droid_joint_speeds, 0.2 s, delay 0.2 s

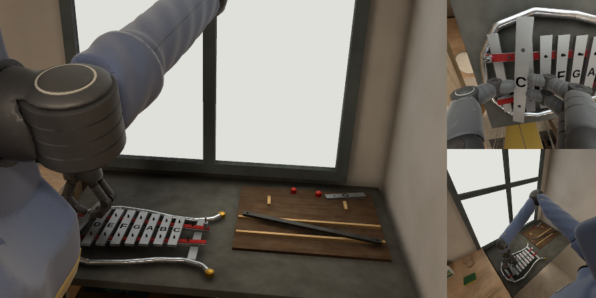R joints 104 13 -126 118 -60 -2 -72, 585 -15 68, 0 -9 -100, -13 -99 9, 17, tips 0 -21 159, 15 19 160, -15 19 160. Torso joints 758. Base. Camera -580 -538 827, 90 11 -41, 13 -99 2

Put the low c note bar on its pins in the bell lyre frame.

[-0.02, -0.04, -0.01, -0.01, 0.00, -0.02, -0.05, 0.98, 0.000, 0.000, 0.000, 0.000, 0.000, 0.000, 0.000, 0.000, 0.000, 0.001, 0.000, 0.000, 0.00]
